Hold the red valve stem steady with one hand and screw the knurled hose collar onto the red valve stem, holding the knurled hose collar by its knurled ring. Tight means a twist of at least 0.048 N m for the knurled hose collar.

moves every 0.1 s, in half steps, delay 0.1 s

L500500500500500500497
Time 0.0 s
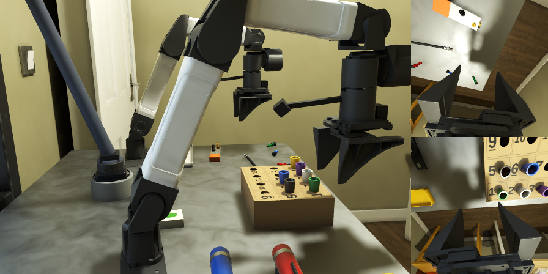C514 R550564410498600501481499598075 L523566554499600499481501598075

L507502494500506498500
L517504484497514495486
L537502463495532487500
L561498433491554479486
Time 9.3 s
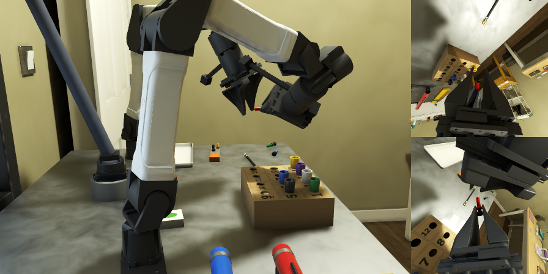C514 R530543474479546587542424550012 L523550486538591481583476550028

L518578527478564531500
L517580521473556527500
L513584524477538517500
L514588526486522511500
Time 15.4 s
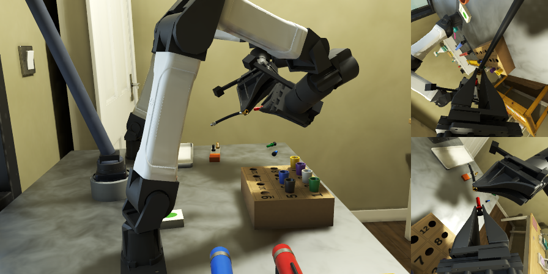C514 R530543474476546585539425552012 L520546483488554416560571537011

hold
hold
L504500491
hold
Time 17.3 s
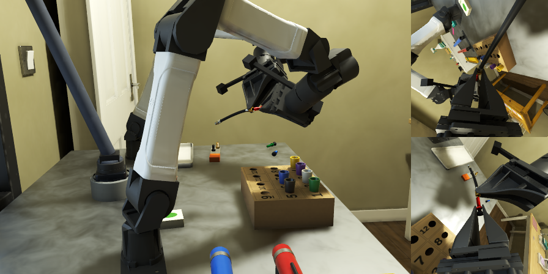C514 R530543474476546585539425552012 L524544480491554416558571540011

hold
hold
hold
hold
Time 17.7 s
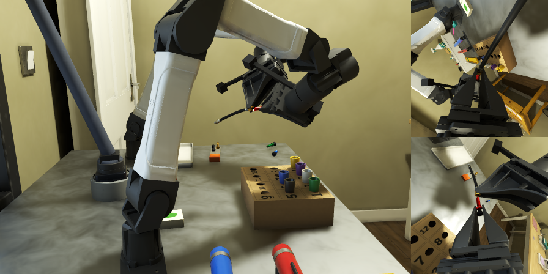C514 R530543474476546585539425552012 L523544480491554416557572540011

hold
L501502494500504502500
L502500491498504500500
L504500489
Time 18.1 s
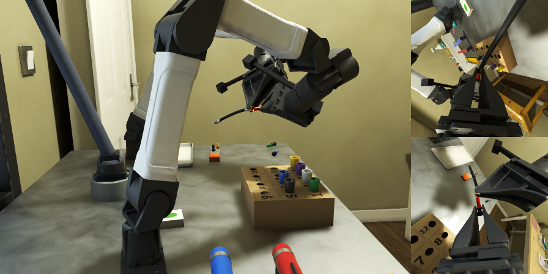C514 R530543474476546585539425552012 L524544479490554417558572539011

L505500487498502502500
L507500486
L506500488
L504500491
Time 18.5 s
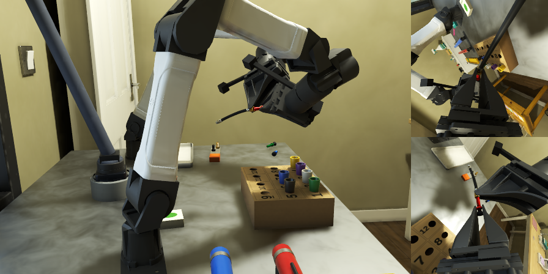C514 R530543474476546585539425552012 L524544478489554417557572539011

hold
hold
L505502493498500502500
L507504496
L511500493496500501500
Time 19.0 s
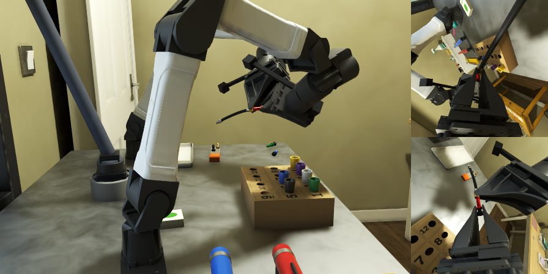C514 R530543474476547585539425552012 L524544479489554417556573540011

L510496488495502497500
L510496488
hold
hold
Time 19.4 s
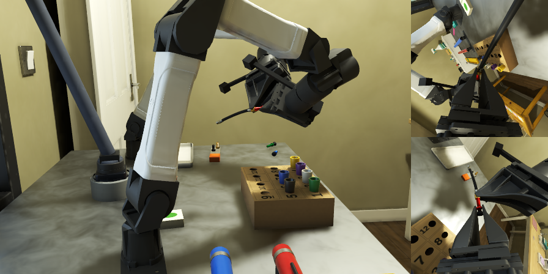C514 R530543474476546585540425552012 L525544478489554417557572539011

hold
hold
hold
L503494493503500493500
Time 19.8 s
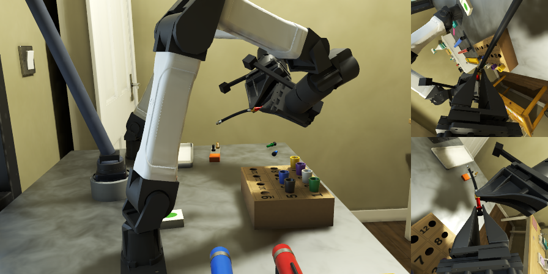C514 R530543474476546585540425552012 L525544478489554417557572539011

L499492494511498485500
L501492496517498476500
L501494496520498471500
L500494498515498476500
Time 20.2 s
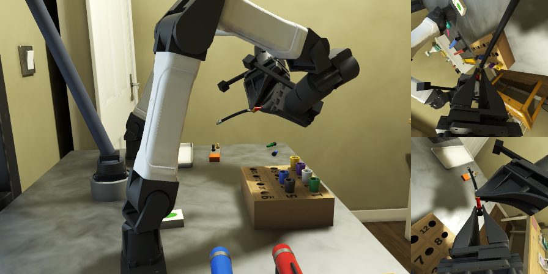C514 R530543474476546585540425552012 L525544478496563422563562547011

L497496503508500482500
L493494506
L492494508498502492500
hold
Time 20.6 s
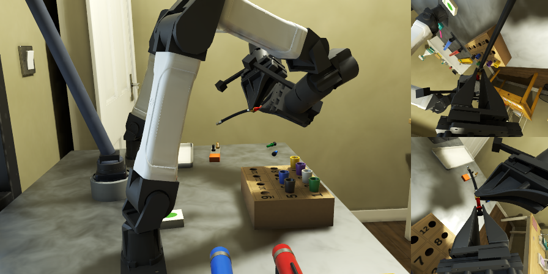C514 R530543474476546585539424552012 L525544479501565424566556549011

hold
R500498502500498502500
hold
hold
L496494501515498482500
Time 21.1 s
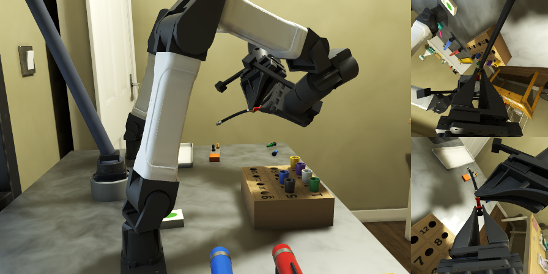C514 R530543474475547585539425553012 L525544479501565424567556549011

L500492500529492467500
L503494503545488453500
L503492503549486446500
L501492504550486442500
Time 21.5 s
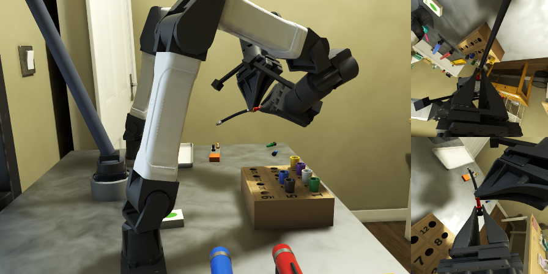C514 R530543474475547585539425553012 L525544478520577440573529562011

L501490504550486442500
L499488504547490446500
L499486504541494456500
L497486503526498470500
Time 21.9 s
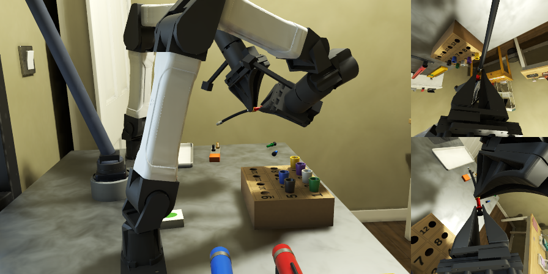C514 R530543474475546585539425553012 L525544479553580470568482571011

hold
L496488501
hold
L498490500505504493500
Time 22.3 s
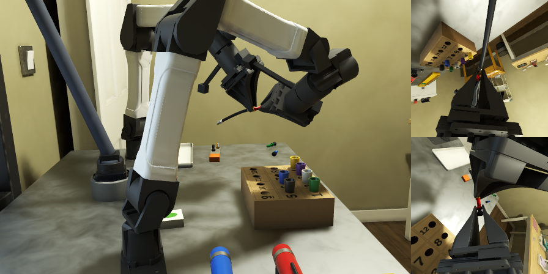C514 R530543474475546585539425552012 L525544479559577477565471570011

L502500500518500482500
L504508499534496468500
L506508499546492457500
L504504499553490451500
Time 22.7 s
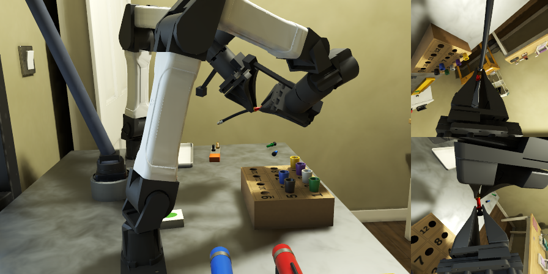C514 R530543474475546585539425553012 L526545479573568493554449567011

L503504497560490448500
L503504497560490448500
L501504496553492453500
L499504494547494461500
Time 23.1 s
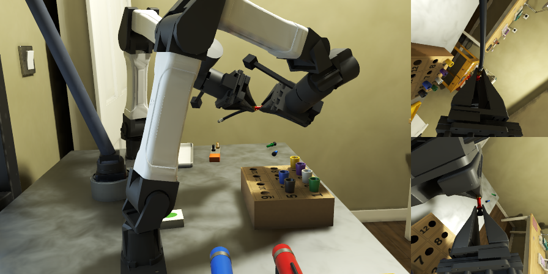C514 R530543474475546585539425552012 L526544480591537520524415546011

L498504492532496477500
hold
hold
hold
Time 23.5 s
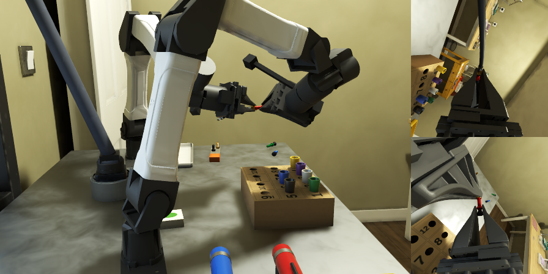C514 R530543474475546585540425552012 L526544480593524527513408537011

L498506492506504501516
hold
L498508492
hold
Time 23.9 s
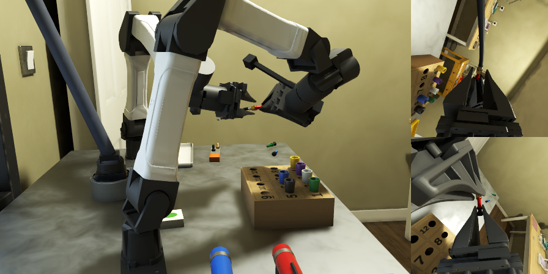C514 R530543474475546585540425552012 L526544479594524526514408536027

L499508494502502502500
L502502498485508514500
L502496500459514530500
L500484500438518543500
L500480500427520551500
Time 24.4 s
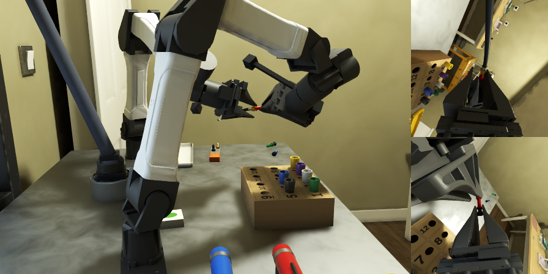C514 R530543474476547585539425553013 L527545479589544512532421551027

L500482500420524557500
L497486497418526563500
L493492495417524568500
L492500492416522572500
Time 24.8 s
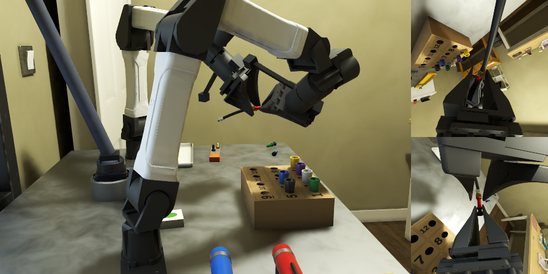C514 R530543474476547585539425553013 L527546478561572466566477571027

L490496494416520572500
L495490495418518574500
L498490498424516572500
L498492500430514571500
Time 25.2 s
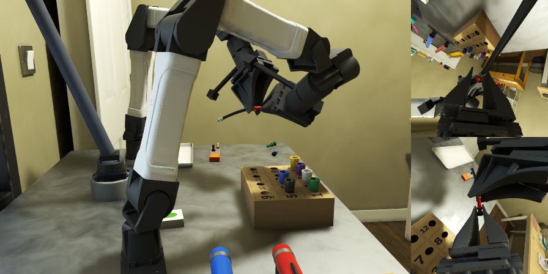C514 R530543474476547585539425553013 L526545476518560422569549554027

L498492502439512565500
L501492504447512555500
L503494505465508536500
L505496503484504518500
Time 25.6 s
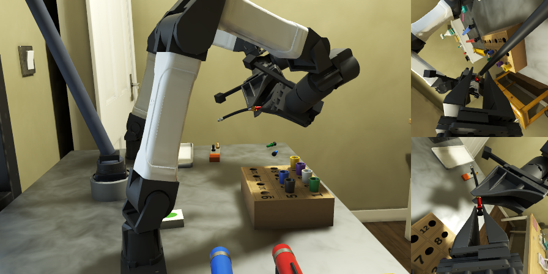C514 R530543474476547585539425553013 L525544477494532405548584525027

hold
hold
hold
L502502502499498504482
hold
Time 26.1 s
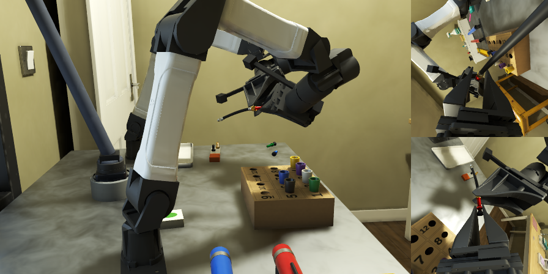C514 R530543474476547585539425553013 L525544477493530405547585524027

hold
L500502502498500502496
hold
L500502502498500502496
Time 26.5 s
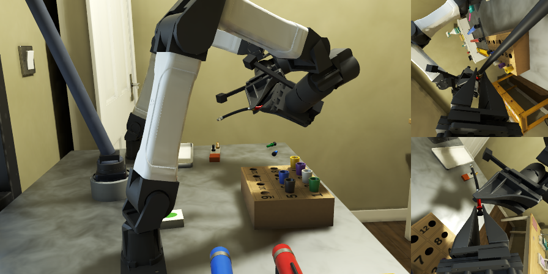C514 R530543474476546585539425552013 L525544477494531405546585524011

hold
L500500502513496485500
L500500500532492462500
L503502505552486441500
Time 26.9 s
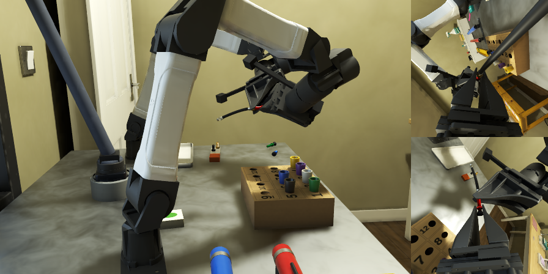C514 R530543474476547585539425553013 L525544476496535406550582529011

L504502509559484434500
L507504511564482430500
L509502512568480427500
L509502512573476424500
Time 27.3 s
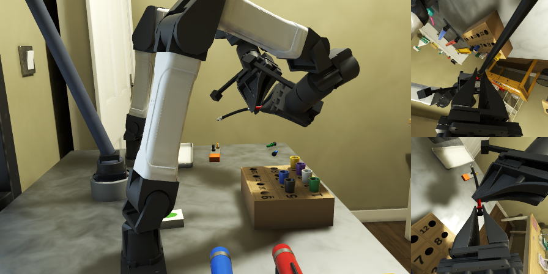C514 R530543474476547585539425553013 L526545477527564428572536559011

L509502514577474421500
L509506514579476423500
L507514515581476424500
L505512515580476425500
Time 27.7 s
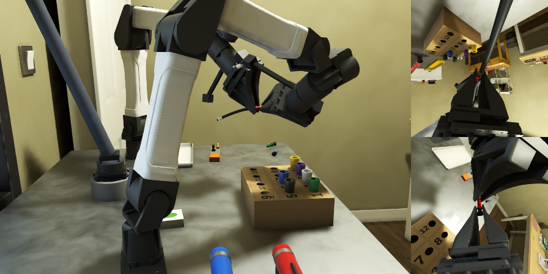C514 R530543474476547585539425553013 L528546478570564470562465570011

L503508516576476428500
L501506512573478434500
L498506511570480439500
L496506509564482447500
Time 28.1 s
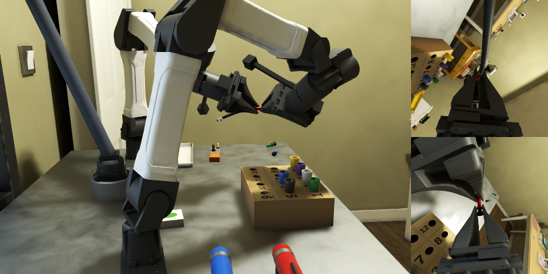C514 R530543474476547585539425553013 L529545480596527507521414547011

L494506508557484454500
L494512510543490472500
L494514510526494490500
hold
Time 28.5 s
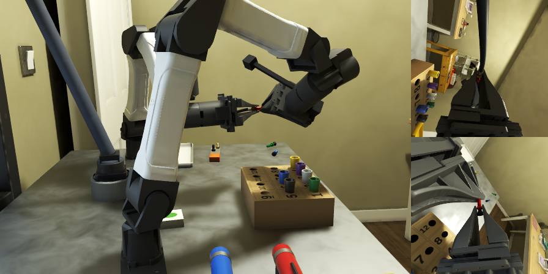C514 R530543474476547585539425553013 L528544481598495519490403522011

hold
hold
L497514505507498503516
hold
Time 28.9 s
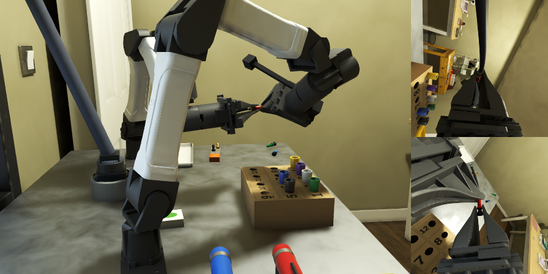C514 R530543474476547585539425553013 L528544481598494519490402520011

hold
hold
L497512505501498506500
L502502500484504518500
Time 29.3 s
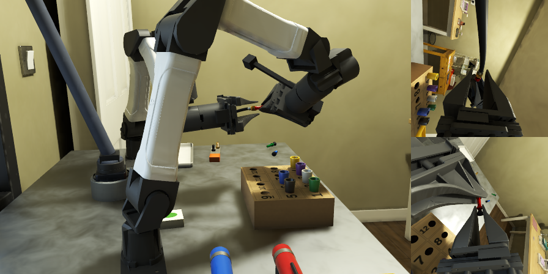C514 R530543474476547585539425553013 L528544481598494519490402519027

L503490497460510533500
L499476496441516546500
L496480501434516554500
L493484506432514562500
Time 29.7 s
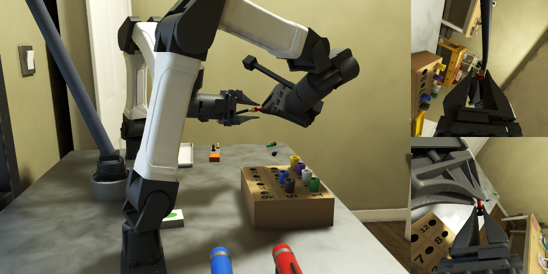C514 R530544474476548585539425553013 L529545479597523507518411543027

L490488502427516570500
L490486500424518572500
L487486499420520575500
L489492496421520579500
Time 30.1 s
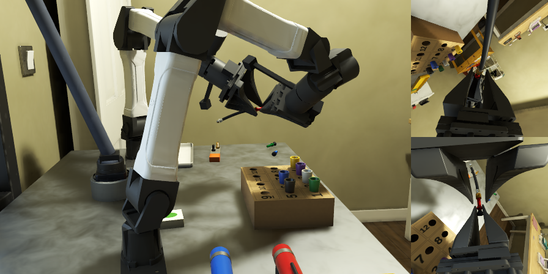C514 R530544474476548585539425553013 L528545478575562475558458570027

L487496497422520583500
L491496496426520580500
L492496500429520577500
L497494503432518573500
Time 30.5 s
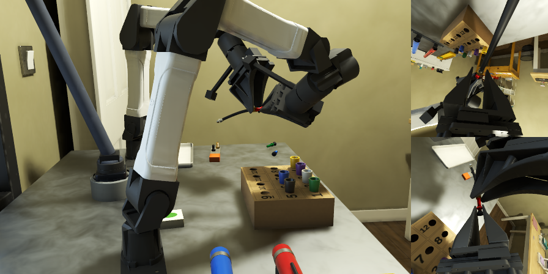C514 R530544474476548585539425553013 L526545477531566432572531562027

L501492504437514567500
L503490503444512560500
L505488503452510550500
L505492505468506532500
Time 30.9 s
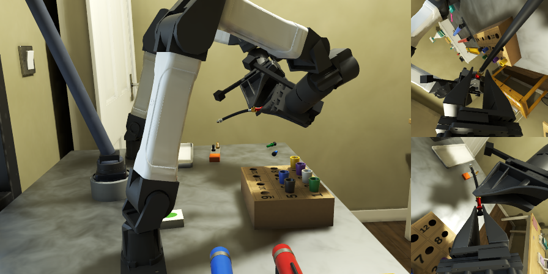C514 R530544474476548585539425553013 L526544477499539408553578533027

hold
hold
hold
L504500501499500506482
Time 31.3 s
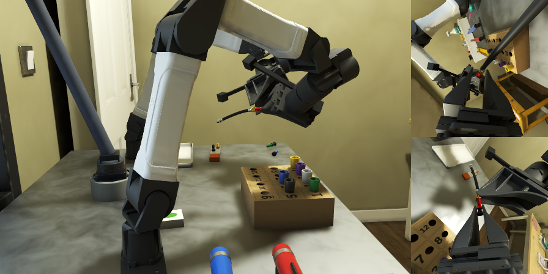C514 R530544474476548585539425553013 L526543477494530405547585524027

hold
hold
L502498502498500502496
hold
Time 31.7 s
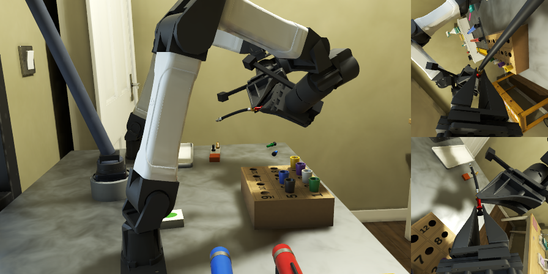C514 R530543474476547585539425553013 L526543477493531405545586525011

hold
L502498502502498498500
L502498500518496478500
L502498502539490452500
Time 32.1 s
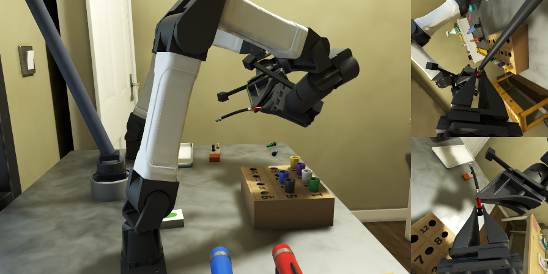C514 R530543474476547585539425553013 L526543477494531405546585525011

L503498503555486436500
L503498505560484431500
L506498507564482430500
L506498507569480425500
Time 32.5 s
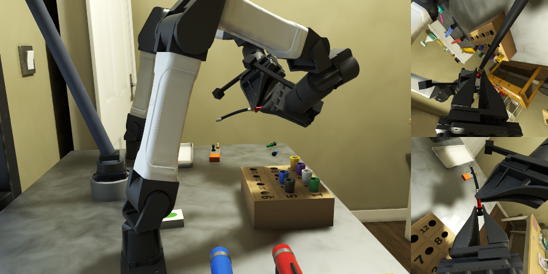C514 R530543474476547585539425553013 L526543477519560422569548554011

L506498509573478422500
L506498509575476422500
L506506509577476423500
L506512509581476422500
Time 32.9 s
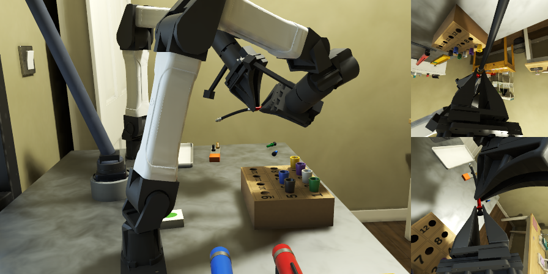C514 R530543474476547585539425553013 L527544477562568462567479571011

L504510509580478425500
L502506508576480430500
L499506504571480435500
L499504504568482438500
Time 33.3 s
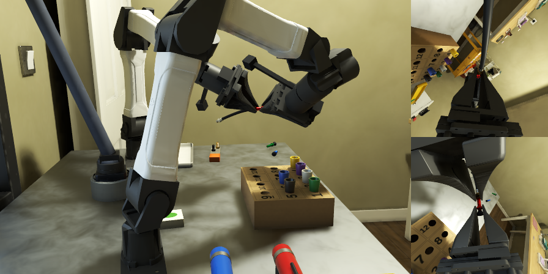C514 R530544474476547585539425553013 L528544478593536502530420553011

L496504501562484445500
L492506502554486455516
L491510504536492476500
hold
